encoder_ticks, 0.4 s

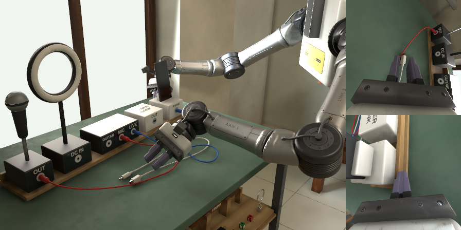R joints 48 24 -41 68 86 -69 141, 648 -119 44, 15 75 -65, 88 -40 -26, 0. L joints 38 48 -49 99 1 -79 -69, 614 406 64, 68 51 -52, 73 -53 44, 20. Torso joints 253. Base. Camera 526 1212 529, 4 -92 -38, -100 -4 0
2597,2316,1578,2827,3024,1260,3648,0,2486,2596,1489,3176,2063,1153,1257,20,253,0,0,2048

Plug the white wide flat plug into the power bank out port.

2597,2316,1578,2827,3024,1261,3649,0,2489,2584,1485,3152,2056,1166,1257,13,253,0,0,2048
